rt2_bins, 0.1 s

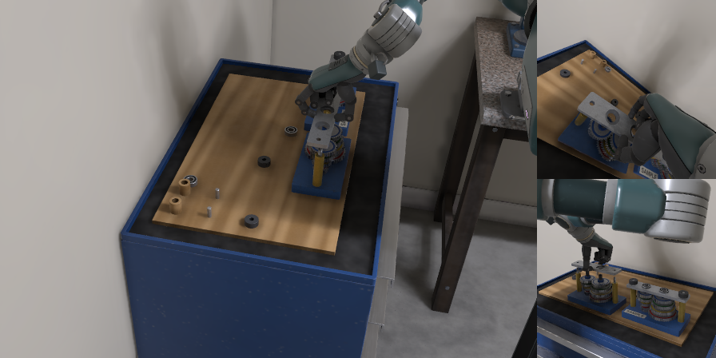R 425 -124 126, 0 0 -100, 100 0 0, 20, tips 17 23 107, 17 71 107, 6 45 62, -10 43 56, -22 42 50. Base. Camera 334 950 831, 14 -77 -62, -98 -21 3

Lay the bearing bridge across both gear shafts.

0 128 127 126 128 128 128 243 128 128 128 128 128 128 128 128 128 128 128 128 128 128 128 128 128 128
